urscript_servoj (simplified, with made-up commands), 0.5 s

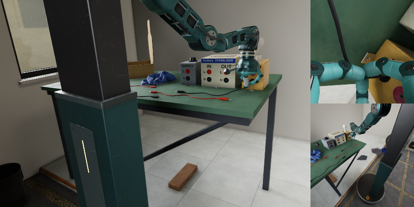R joints 17 43 54 -4 -105 -24, 635 -147 36, 51 6 -86, 86 10 51, 0, tips 0 -6 133, 8 5 140, -9 5 140. Torso joints 749. Base. Camera -436 -523 305, 70 65 -30, 66 -74 -8
servoj([0.2993, 0.7498, 0.9390, -0.0659, -1.8395, -0.4245])
rq_move(254)
set_thumb([0.000, -0.006, 0.133])
set_index([0.008, 0.005, 0.140])
set_middle([-0.009, 0.005, 0.140])
set_torso([0.749])
set_base([0.000, 0.000, 0.0000])

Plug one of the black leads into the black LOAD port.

servoj([0.2867, 0.8249, 0.7831, -0.0624, -1.7570, -0.4058])
rq_move(255)
set_thumb([0.000, -0.001, 0.129])
set_index([-0.011, -0.007, 0.122])
set_middle([0.011, -0.006, 0.122])
